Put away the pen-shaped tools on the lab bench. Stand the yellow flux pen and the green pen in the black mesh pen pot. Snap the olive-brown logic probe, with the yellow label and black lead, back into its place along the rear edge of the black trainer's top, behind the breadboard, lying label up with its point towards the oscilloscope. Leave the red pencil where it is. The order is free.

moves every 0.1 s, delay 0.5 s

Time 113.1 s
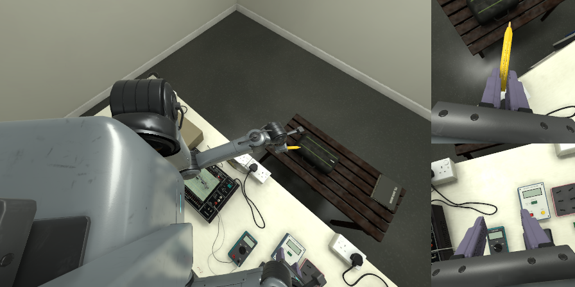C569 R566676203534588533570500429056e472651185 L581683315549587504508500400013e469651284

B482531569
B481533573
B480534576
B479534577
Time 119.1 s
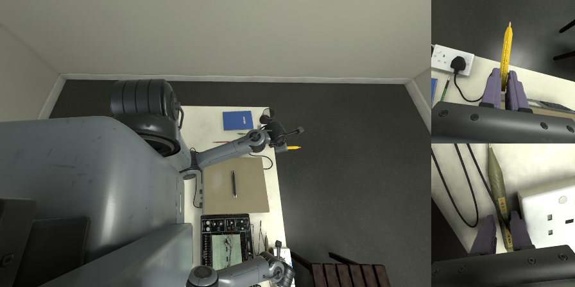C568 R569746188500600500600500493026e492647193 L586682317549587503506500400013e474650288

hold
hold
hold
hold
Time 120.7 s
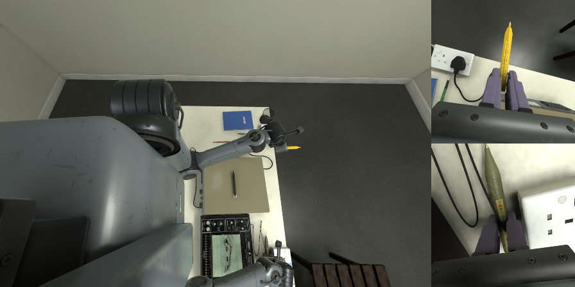C568 R569742188500600500600500493017e488649186 L586682317549587503506500400013e474650288

R473470503499496487500
R466481504500495484500
R466491504500495484500e437487499
R471498503499496488500
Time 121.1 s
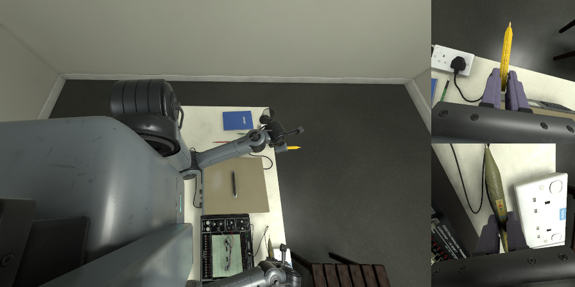C568 R568724188503600500600497493017e479651182 L586682317549587503506500400013e474650288

R476502500499497492500
R482504500500499496500
R485506500
R492504500
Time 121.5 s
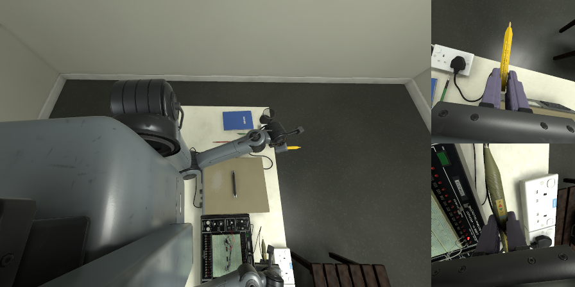C568 R554715190524597500597476500017e454648178 L586682317549587503506500400013e474650288

hold
hold
R500506500500499501500
R499512500500499502500
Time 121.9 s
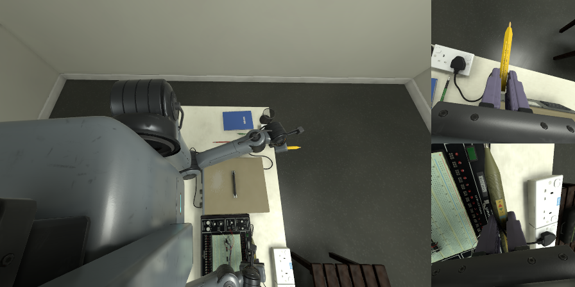C568 R546716190531595500595469503017e442643179 L586682317549587503506500400013e474650288

R499513500
R500512501501500501500
R500510500
R500507500500500500500
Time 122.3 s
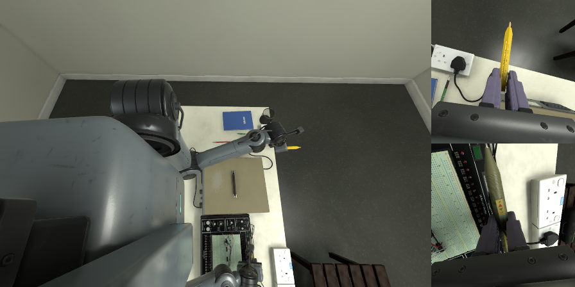C568 R545718190531595501595469503017e442643179 L586682317549587503506500400013e474650288

R501505500
R501505500
R501504500
R500506500
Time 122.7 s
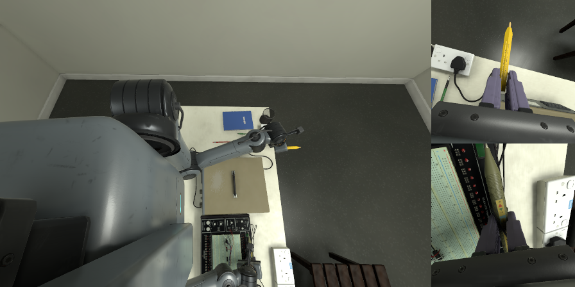C568 R545723190529596502596471503017e443644182 L586682317549587503506500400013e474650288

R500508500
R501509500
hold
hold
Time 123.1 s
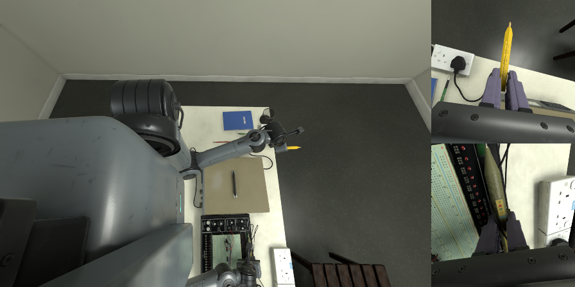C568 R545725190530595502595470504017e443644182 L586682317549587503506500400013e474650288

R501506500
R501503500
R501501500
R501499500
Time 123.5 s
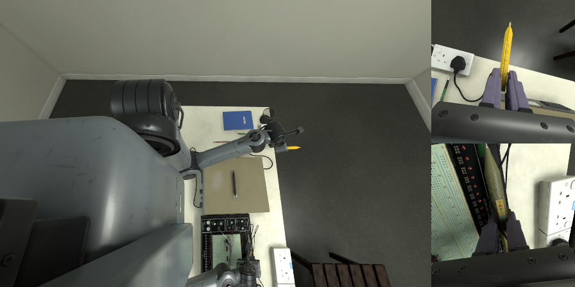C568 R545725190530595502595470504017e443644182 L586682317549587503506500400013e474650288

hold
hold
R501499500500500501511
hold
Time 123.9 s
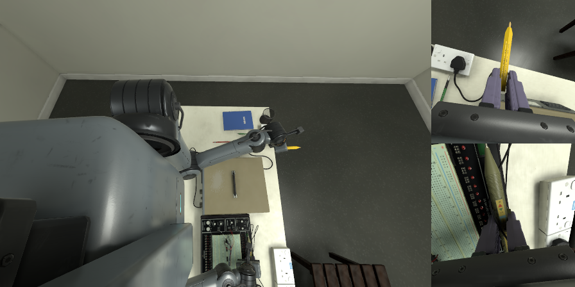C568 R544725190530595501595470504017e443644182 L586682317549587503506500400013e474650288

hold
hold
hold
hold
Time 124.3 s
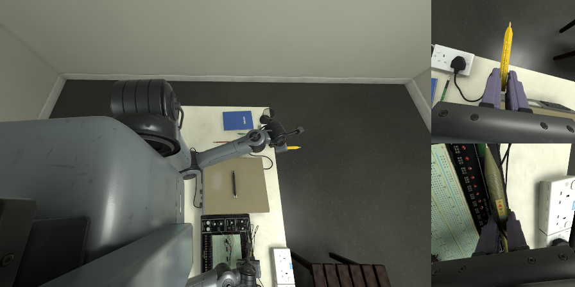C568 R544725190529596501595471504017e443644182 L586682317549587503506500400013e474650288

R499499500
R499491500
R498482500
R497478500
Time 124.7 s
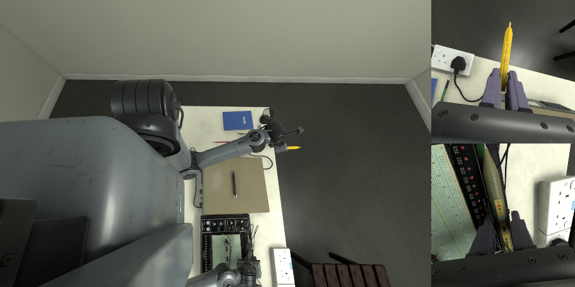C568 R545725190529596501596471504028e443644182 L586682317549587503506500400013e474650288

R497477500
R499475500
R501471499
R507465498500500499500
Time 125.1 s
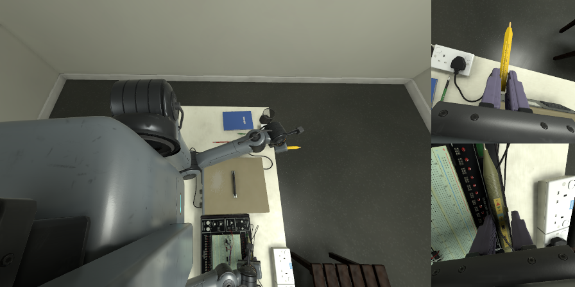C568 R544720190529596501596471503028e442644181 L586682317549587503506500400013e474650288

R514461496500500498540
R525463492500500496540
R534468488500500494540
R540472486500500492540
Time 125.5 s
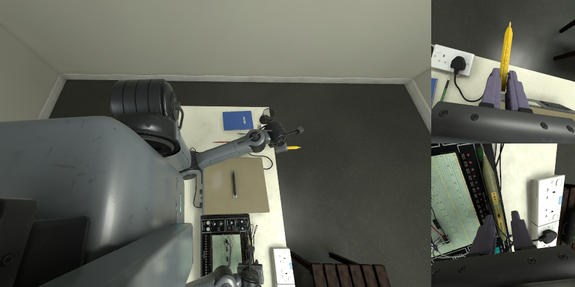C568 R544709190529596501596471504028e441643176 L586682317549587503506500400013e474650288

R542475485500501492540
R539479486500500492540
R534482487500500493535
R524487491500500495500
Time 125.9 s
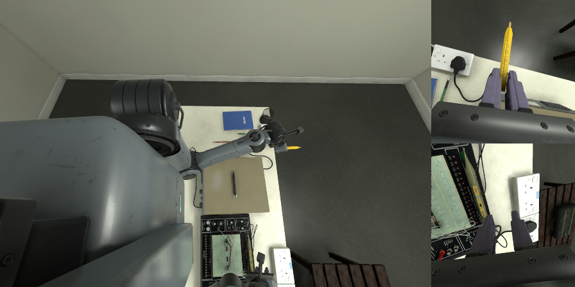C568 R556691186536593501593464504038e448646170 L586682317549587503506500400013e474650288

R517491493500500496500
R508496496
hold
R500500500
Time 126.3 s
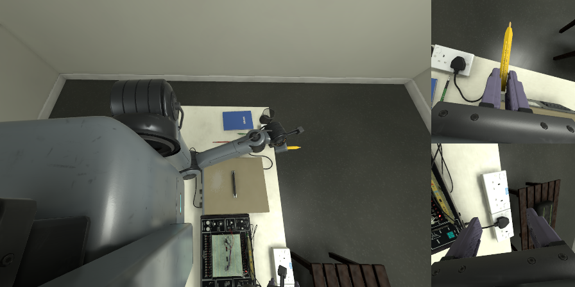C568 R571683180545589502589455503088e458649180 L586682317549587503506500400013e474650288

hold
hold
R500500500 B500506500
B499518500
